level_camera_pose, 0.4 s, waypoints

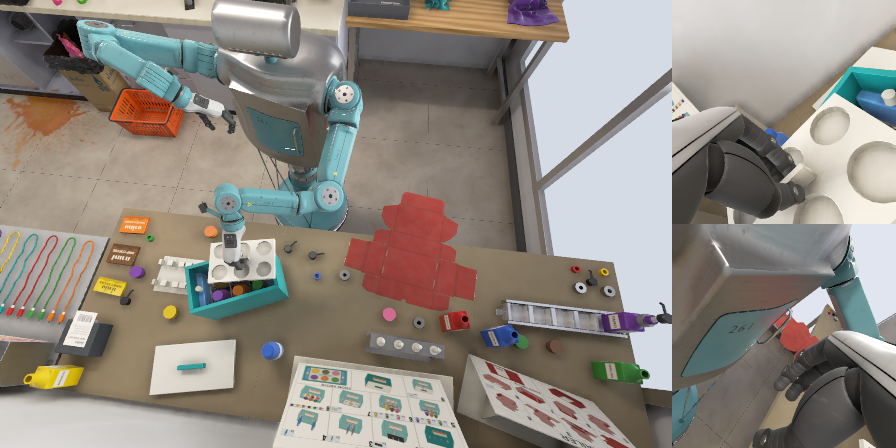R -379 804 669, -1 100 -1, 100 0 -7, 42, tips 15 19 124, 21 75 125, 4 76 125. L -305 922 263, 0 100 -2, -3 2 100, 1, tips 15 -39 124, 22 -55 125, 4 -55 126. Base. Camera 1205, -1 93 38, 100 1 0
R405701417499600499600500493042t500500500i500500500m500500500 L424730316500600498497502600001t500500500i500500500m500500500 B500500500

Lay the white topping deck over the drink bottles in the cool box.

Rt500499500 L413735306501600495473505596000t500488496i499507498m500506497
